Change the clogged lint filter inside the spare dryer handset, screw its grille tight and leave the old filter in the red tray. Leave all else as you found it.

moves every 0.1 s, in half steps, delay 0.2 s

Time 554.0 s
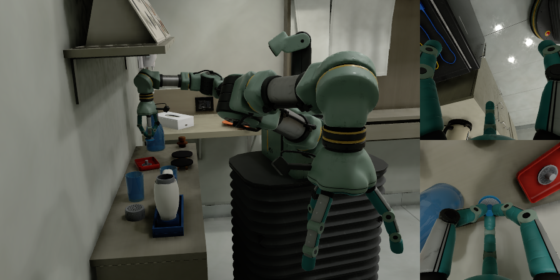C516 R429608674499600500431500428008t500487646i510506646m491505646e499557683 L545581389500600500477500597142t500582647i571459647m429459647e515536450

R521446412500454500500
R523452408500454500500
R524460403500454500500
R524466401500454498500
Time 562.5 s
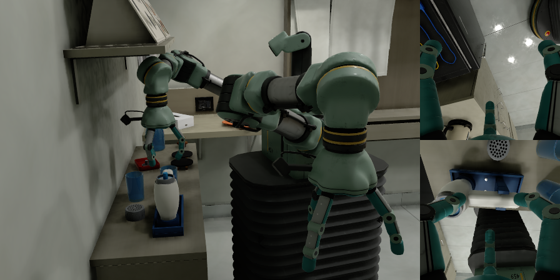C516 R460588526500600500535500594080t500452646i541524646m459524647e473531595 L545581389500600500477500597142t500582647i571459647m429459647e515535450

R460498516500452500500
R458500506500452500500
R458502500500452500500
R461506496500452502500
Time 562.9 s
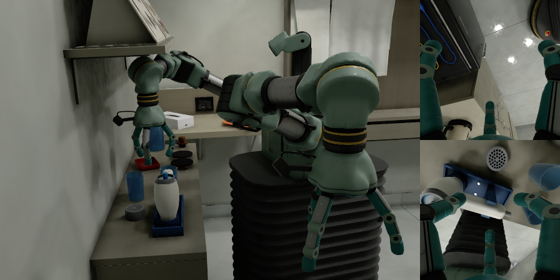C516 R453588530500600500507500600080t500452646i541524646m459524647e473531598 L545581389500600500477500597142t500582647i571459647m429459647e515536450

R463514495500452502500
R465524495500454502500
R467532497500454500500
R473538498500454500500
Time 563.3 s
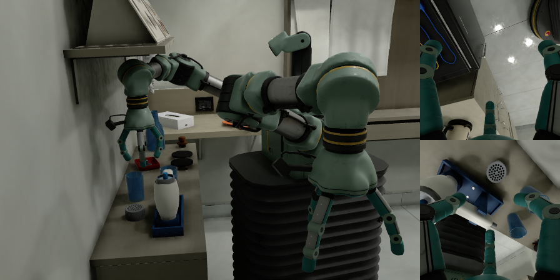C516 R445590529500600500478500598080t500452646i541524646m459524647e472533595 L545581389500600500477500597142t500582647i571459647m429459647e515536450

R478544499500452500500
R484546498498452500500
R488550498498454500500
R490550499500460500500
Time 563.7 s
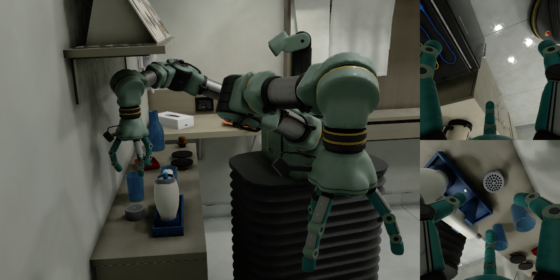C516 R440597528500600501451500587080t500452646i541524646m459524647e470537593 L545581389500600500477500597142t500582647i571459647m429459647e515535450

R492552501500470500500
R494550501500482502500
R496552503
R496550503
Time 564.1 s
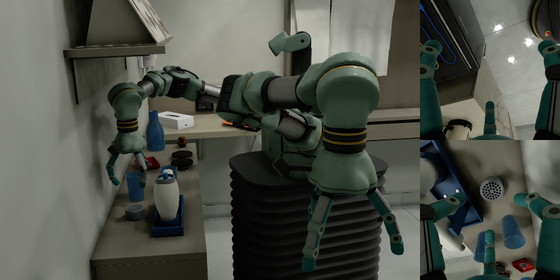C516 R438607527501600500433500574080t500452646i541524646m459524647e468543592 L545581389500600500477500597142t500582647i571459647m429459647e515535450

R498548502
R498542502
R500538502
R500532502
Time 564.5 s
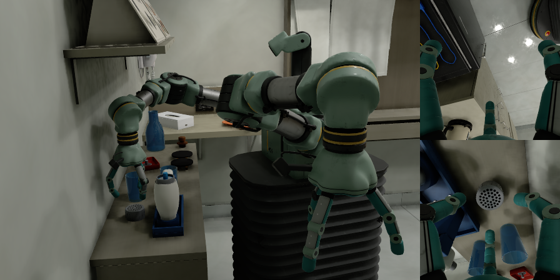C516 R437616527500600501431500573080t500452646i541524646m459524647e466548592 L545581389500600500477500597142t500582647i571459647m429459647e515535450

R502526502
R502520502
R502514502
hold
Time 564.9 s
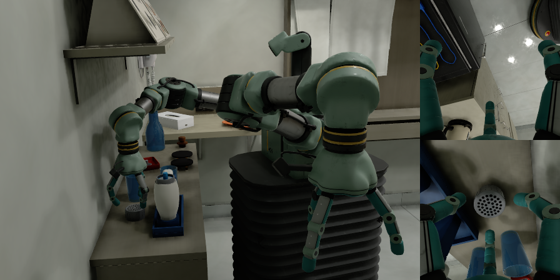C516 R437622527500600501431499573080t500452646i541524646m459524647e465552592 L545581389500600500477500597142t500582647i571459647m429459647e515535450

hold
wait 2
R503512506t500505500i496497500m504497500
R503524506
R503536506t500505500m504498500
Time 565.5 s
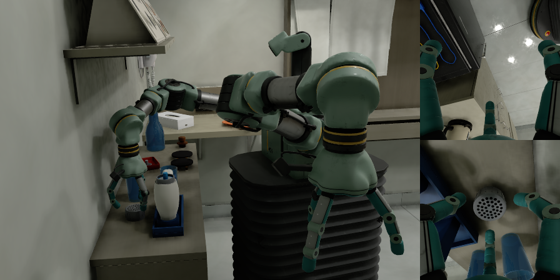C516 R437624527500600500431499573080t500452646i541524646m459524647e464554592 L545581389500600500477500597142t500582647i571459647m429459647e515535450

R503534504t500505500i496498500m504498500
R503526504t500505500i496498500m504498500
R503516504t500505500i496498500m504498500
R500506502t500505500i496498500m504498500
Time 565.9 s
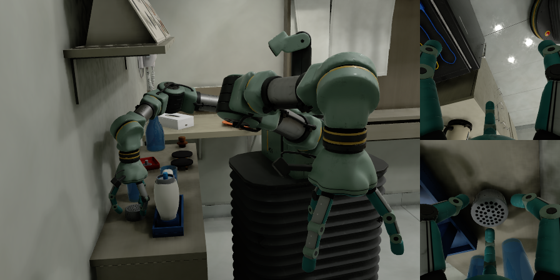C516 R437629528500600500431500573070t500458646i537521646m463521647e463557592 L545581389500600500477500597142t500582647i571459647m429459647e515535450

R502502502t500505500i496498500m504498500
Rt500505500i496498500m504497500
Rt500505500i496498500m504497500
Rt500501500i500500501m501499500
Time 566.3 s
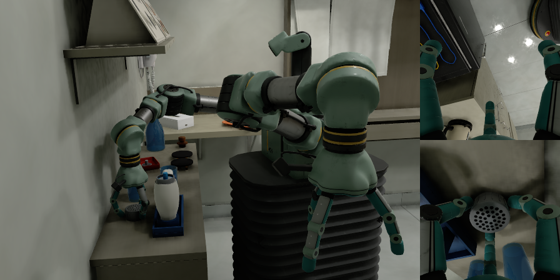C516 R437631528500600500431500573059t500464646i533519646m467519647e463558592 L545581389500600500477500597142t500582647i571459647m429459647e515535450

Rt500511497i485491495m516491495
R501492504t500524490i470482485m530483485
R500484502t500533484i460477475m540477475
R500472502
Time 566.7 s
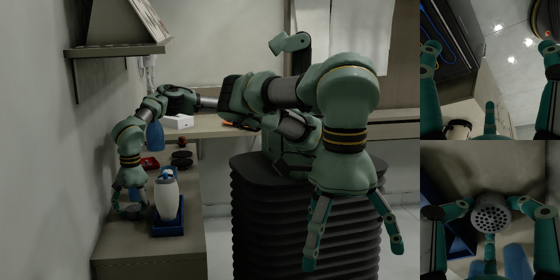C516 R437631528500600500431499573053t500467646i530517646m470517647e463558592 L545581389500600500477500597142t500582647i571459647m429459647e515535450

R502464502t500531485
R502464502
R503470504
R503480504t500530486
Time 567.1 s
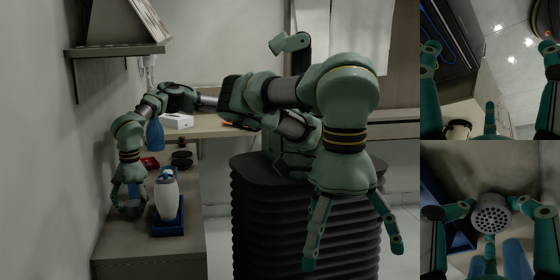C516 R437627528500600500431500573050t500469645i530517646m471517646e464556592 L545581389500600500477500597142t500582647i571459647m429459647e515535450

R502488502
hold
hold
hold
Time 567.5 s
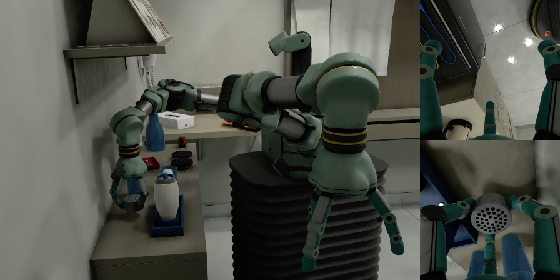C516 R437624528500600500431500573050t500469645i530517646m471517646e464554593 L545581389500600500477500597142t500582647i571459647m429459647e515535450

R503480504500492500500
R503458504500482500500
R502428502500470500500
R506404499500460500500
R513390492500454500500
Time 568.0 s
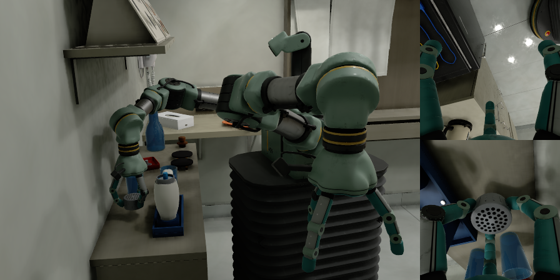C516 R437622528500600501428499570050t500469645i530517646m471517646e465552592 L545581389500600500477500597142t500582647i571459647m429459647e515535450

R526384486500452500500
R541390474500452500500
R557402461500452498500i460479476
R571422449500452498500
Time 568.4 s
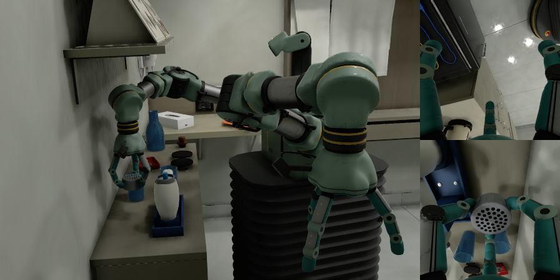C516 R439604526500600500413499549050t500469645i530517646m471517646e469542591 L545581389500600500477500597142t500582647i571459647m429459647e515535450

R584440439500452500500
R588460436500452500500
R586476439500454500500
R572490451500462500500
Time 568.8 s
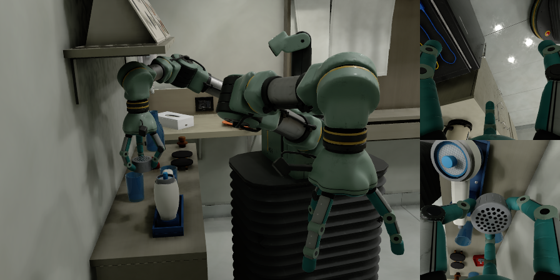C516 R450590518500600500402500521050t500469645i530517646m471517646e475533584 L545581389500600500477500597142t500582647i571459647m429459647e515536450

R554496466500466500500
R530498481500456500500
R513498494498440498500
R504498501498440498500
